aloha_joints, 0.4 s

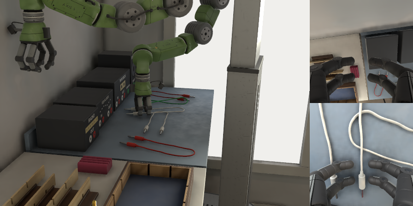R joints -54 -11 29 66 149 100 83, 286 88 2, 0 0 -100, -50 86 0, 26, tips 18 -21 130, 18 21 130, -18 21 130, -18 -21 130. L joints 43 17 45 53 116 153 163, 456 544 277, 1 0 -100, 0 -100 0, 25, tips 18 21 130, 18 -21 130, -18 -21 130, -18 21 130. Torso joints 813. Base. Camera -243 1493 546, 30 -90 -31, -95 -32 1
[0.747, 0.304, 0.785, 0.922, 2.024, 2.671, 2.843, 0.20, 0.018, 0.021, 0.130, 0.018, -0.021, 0.130, -0.018, -0.021, 0.130, -0.018, 0.021, 0.130, -0.947, -0.200, 0.508, 1.144, 2.601, 1.753, 1.449, 0.21, 0.018, -0.021, 0.130, 0.018, 0.021, 0.130, -0.018, 0.021, 0.130, -0.018, -0.021, 0.130, 0.813, 0.000, 0.000, 0.000]

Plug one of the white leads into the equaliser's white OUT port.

[0.746, 0.313, 0.780, 0.912, 2.022, 2.672, 2.844, 0.20, 0.018, 0.021, 0.130, 0.018, -0.021, 0.131, -0.018, -0.021, 0.131, -0.018, 0.021, 0.131, -0.946, -0.184, 0.486, 1.127, 2.619, 1.715, 1.464, 0.16, 0.018, -0.016, 0.131, 0.018, 0.016, 0.131, -0.018, 0.017, 0.131, -0.018, -0.016, 0.131, 0.813, 0.000, 0.000, 0.000]
